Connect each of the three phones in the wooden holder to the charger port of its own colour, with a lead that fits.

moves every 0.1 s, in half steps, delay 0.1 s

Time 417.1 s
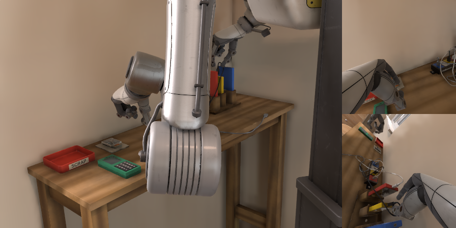C519 R536577599479594527404485477009t516533634i516569636m507547581r489543571e622522525 L473592493515591538572516433010t517468622i518430624m507453580r489457571e500565371

R500496500482532499500
R500496502484532499500
R498496500484532497500
R498494500482532497500
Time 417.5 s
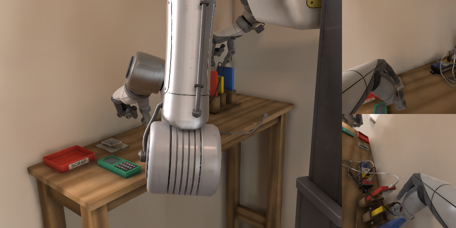C519 R536577599486597518401485503009t516533634i516569636m507547581r489543571e623523524 L473592493515591538572516433010t517468622i518430624m507453580r489457571e500565371

R500496500482530497500
R500496500484528497500
R500496500486528498500
R500496500490522500500
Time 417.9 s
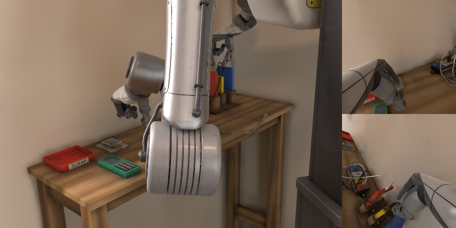C519 R536577599491599507404489527009t516533634i516569636m507547581r489543571e622523524 L473592493515591538572516433010t517468622i518430624m507453580r489457571e500565371

R500498498492514500500e496494504
R500498498496508500500
hold
hold
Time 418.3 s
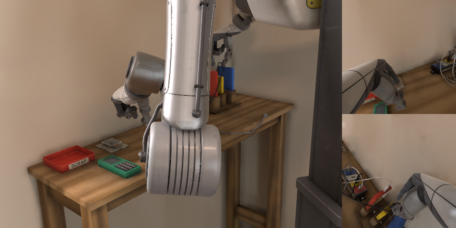C519 R536577599492600503408491537009t516533634i516569636m507547581r489543571e621523524 L473592493515591538572516433010t517468622i518430624m507453580r489457571e500566371

hold
R500506498
R500516498
R500520498502498500500
R500520498t500502500i500498500
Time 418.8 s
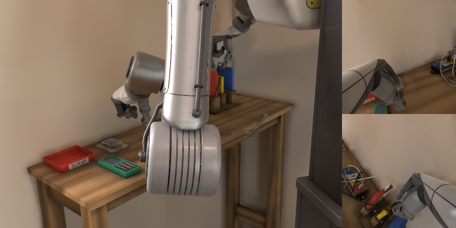C519 R536579599492600503407491537009t516533634i516569636m507547581r489543571e621523524 L473592493515591538572516433010t517468622i518430624m507453580r489457571e499565371

R500514498t501505499i501494499m500500499
R502508498t500501500i500498500m500500499
R502502498m499500500
Rm500500501
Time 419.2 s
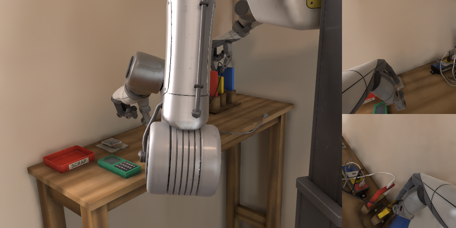C519 R536582599492600504407491536003t516536634i517565635m507547580r489543571e619525523 L473592493515591538572516433010t517468622i518430624m507453580r489457571e499565371

Rt500501500i500498500
Rt501504500i501494500
Rt501505500
Rt501504500i501494500
Rt500502500i500498500
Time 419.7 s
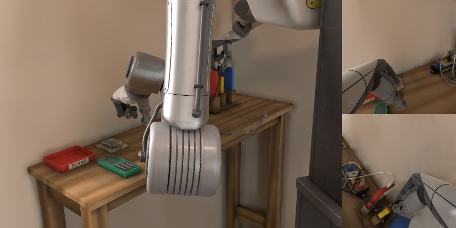C519 R536583599492600504407491536001t516537634i517562636m507547581r489543571e619525523 L473592493515591538572516433010t517468622i518430624m507453580r489457571e499565371

Rt502519493i503479491m500500498r500500499
Rt505539480i508461477m500500496r500500497
Rt508551467i512451463
Rt508550468i512452464m500500496r500500497
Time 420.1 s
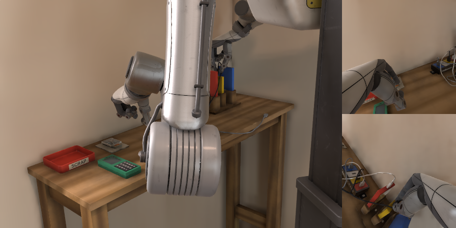C519 R536583599492600504407491536000t517540634i518558635m507547579r489543570e619525523 L473592493515591538572516433010t517468622i518430624m507453580r489457571e499566371

Rt508549468m500500497r500500497
Rt507545470m500500497r500500497
Rt506542471i513446462m500500497r500500497
Rt506541472m500500497r500501497
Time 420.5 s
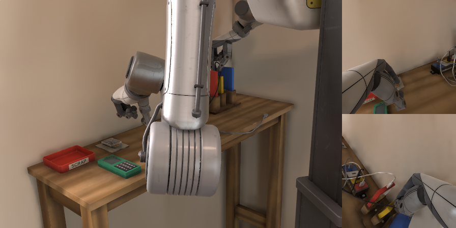C519 R536583599492600504407491536000t518548632i517565636m507547575r489543566e619525523 L473592493515591538572516433010t517468622i518430624m507453580r489457571e499565371

Rt506541472m500500497r500501497
R504498496500500504500t506541472m500500497r500501497
R508500494502502510500t506540472m500500497r500501498
R512500494504502512500t506540472m500501497
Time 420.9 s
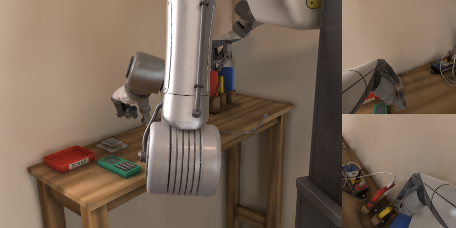C519 R536583599490599504407490536000t518548631i517565636m507547571r489544562e620525523 L473592493515591538572516433010t517468622i518430624m507453580r489457571e500565371

R512500494504500512500t505539473r500502499
Rt505539473
R502498496502500502500t505538474i513444461
Rt505538474
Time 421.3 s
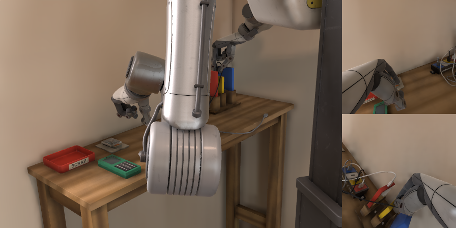C519 R537583599483598506409482536000t519549631i516566637m507548568r489546561e624528521 L473592493515591538572516433010t517468622i518430624m507453580r489457571e499565371

Rt505538474
R502498498t505538474
R504504498t505538474
R504508498t505537474
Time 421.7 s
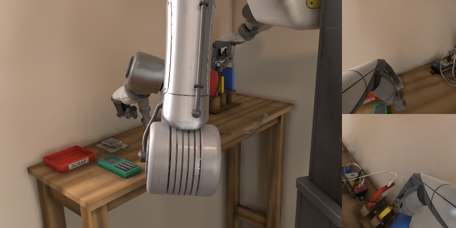C519 R537583599483598507409481536000t519550631i516567636m507548568r489546561e625529521 L473592493515591538572516433010t517468622i518430624m507453580r489457571e499565371

R504512498t505536475i514442461
R502518500t504535476i514441460
R502520500t505535476i514441462
R500524498t504533477
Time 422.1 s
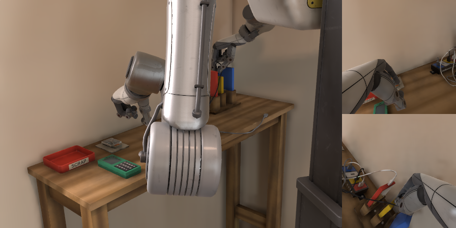C519 R538584599482598508409480536000t520554629i516570637m507548568r489546561e624529520 L473592493515591538572516433010t517468622i518430624m507453580r489457571e499565371

R500528500t504532477
R498532500t504531478
R496534500t503530479
R496536500t503529480i514438461
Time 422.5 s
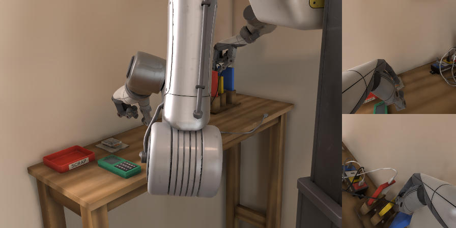C519 R538585599481598508409480536000t520557627i516572637m507548568r489546561e623529520 L473592493515591538572517433010t517468622i518430624m507453580r489457571e499566372

R496538500t503529480
R496540500t503528480
Rt503528480
Rt503529480
